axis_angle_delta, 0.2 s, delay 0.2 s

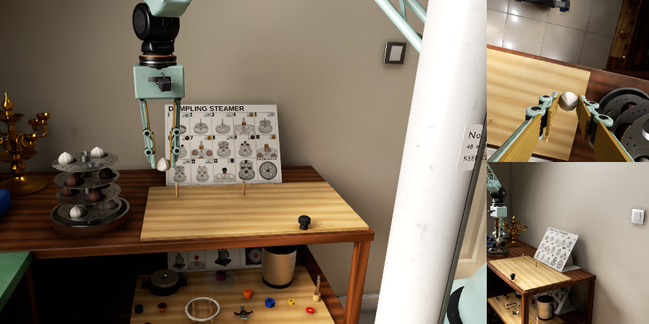R 751 439 210, 0 -1 -100, -7 100 -1, 36. Camera -272 401 546, 93 -16 -32, -16 -99 3

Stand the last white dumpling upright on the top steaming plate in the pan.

position: 1.1 10.0 2.0; rotation: 0.90 -0.05 0.44 1.1; gripper: 3.0
